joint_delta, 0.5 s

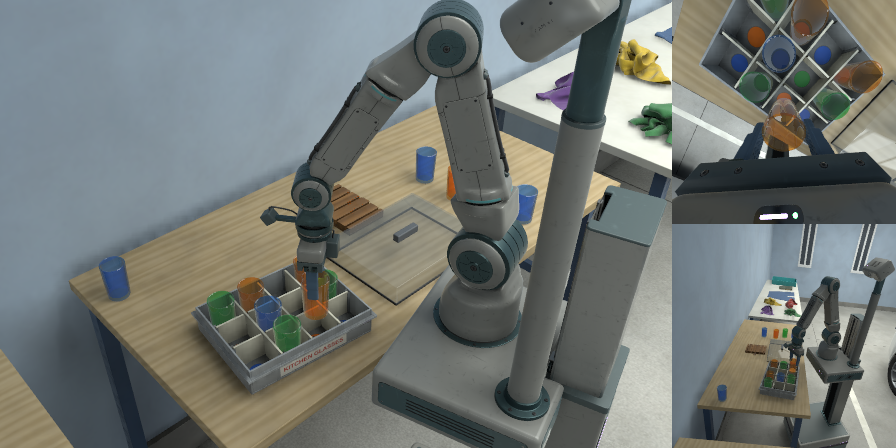R joints 1 10 20 140 -7 31 3, 358 94 165, 0 0 -100, 37 -93 0, 55. Torso joints 600. Base. Camera -216 977 1076, 41 -69 -59, -86 -51 -1

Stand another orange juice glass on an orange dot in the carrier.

R427626426521395357599492 B500500500
